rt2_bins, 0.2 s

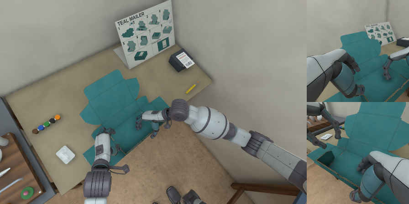R 569 -59 37, -29 38 -88, 94 27 -20, 70, tips 21 13 153, 30 103 154, 6 103 154. L 617 109 115, 8 -45 -89, -96 19 -19, 47, tips 22 -24 153, 30 -92 155, 6 -92 154. Base. Camera 456 173 950, 22 -37 -90, -62 -76 16

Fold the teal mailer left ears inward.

0 128 128 128 128 128 128 80 128 128 128 128 128 128 128 128 128 139 162 126 115 136 151 155 128 128 128 128 128 128 128 128 128 128 128 128
